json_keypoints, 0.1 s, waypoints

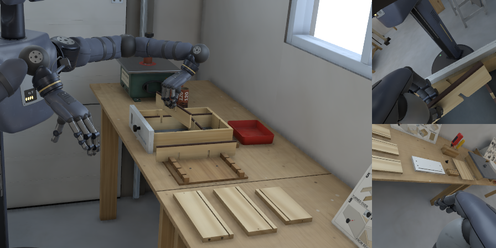R 456 -274 275, 0 0 -100, 100 0 0, 96, tips 15 -12 123, 21 106 124, 4 106 125, -13 107 122, -28 104 102. L 379 483 152, 0 0 -100, 62 79 0, 2, tips 15 -36 124, 21 -54 125, 4 -53 125, -12 -53 121, -27 -51 109. Camera 1147 -1306 799, -34 87 -35, 92 39 7
{"right": {"points": [456.2, -274.2, 395.4, 398.1, -274.1, 275.4, 514.1, -274.2, 275.4], "thumb": [14.9, -12.0, 123.1], "index": [21.1, 105.6, 124.2], "middle": [3.9, 106.3, 125.3], "ring": [-12.5, 106.7, 121.6], "little": [-28.1, 104.4, 102.2]}, "left": {"points": [379.2, 483.2, 272.1, 385.9, 491.9, 152.1, 372.2, 474.4, 152.1], "thumb": [14.7, -36.4, 124.2], "index": [20.9, -54.1, 124.7], "middle": [3.6, -53.1, 125.5], "ring": [-12.4, -53.3, 121.0], "little": [-27.4, -51.0, 109.4]}}

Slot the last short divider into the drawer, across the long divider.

{"right": {"points": [456.4, -274.6, 395.1, 398.3, -274.5, 275.2, 514.3, -274.6, 275.1]}, "left": {"points": [358.6, 501.0, 266.4, 365.3, 509.1, 146.4, 350.6, 495.5, 146.4], "thumb": [14.2, -42.6, 122.2], "index": [20.6, -50.9, 123.9], "middle": [4.6, -49.2, 123.5], "ring": [-12.4, -52.4, 120.8], "little": [-27.4, -51.4, 109.3]}}
